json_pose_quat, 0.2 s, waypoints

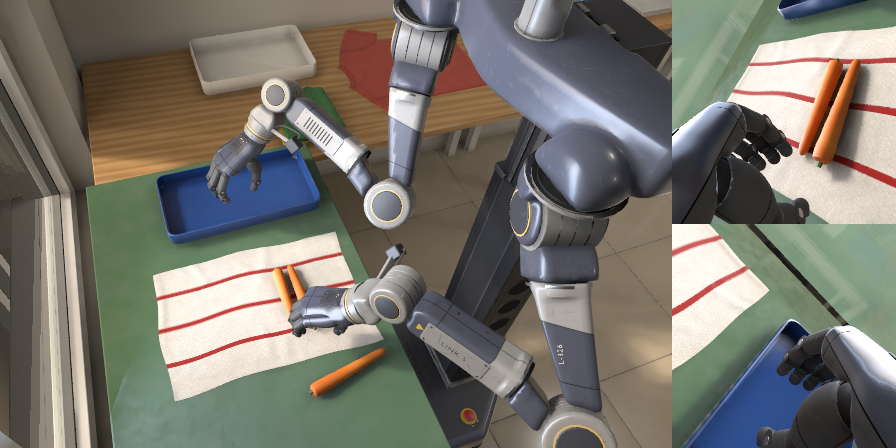R 440 -253 928, 3 0 -100, 98 21 3, 51, tips 15 14 124, 21 80 125, 4 80 125, -13 81 121, -27 83 109. L 366 99 915, 2 -2 -100, -76 65 -3, 42, tips 15 -18 124, 21 -75 125, 4 -76 125, -13 -76 121, -27 -78 109. Base. Camera 541 540 1791, -24 -58 -78, -94 33 5
{"right": {"position": [0.440, -0.253, 0.928], "rotation": [0.009, 0.629, 0.777, 0.010], "gripper": 0.051, "thumb": [0.015, 0.014, 0.124], "index": [0.021, 0.080, 0.125], "middle": [0.004, 0.080, 0.125], "ring": [-0.013, 0.081, 0.121], "little": [-0.027, 0.083, 0.109]}, "left": {"position": [0.366, 0.099, 0.915], "rotation": [0.005, -0.415, 0.909, -0.015], "gripper": 0.042, "thumb": [0.015, -0.018, 0.124], "index": [0.021, -0.075, 0.125], "middle": [0.004, -0.076, 0.125], "ring": [-0.013, -0.076, 0.121], "little": [-0.027, -0.078, 0.109]}, "base": [0.000, 0.000, 0.000]}

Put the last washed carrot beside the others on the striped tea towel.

{"right": {"gripper": 0.052, "index": [0.021, 0.081, 0.125]}, "left": {"position": [0.364, 0.119, 0.914], "rotation": [0.000, -0.347, 0.938, -0.012], "middle": [0.004, -0.075, 0.125]}}
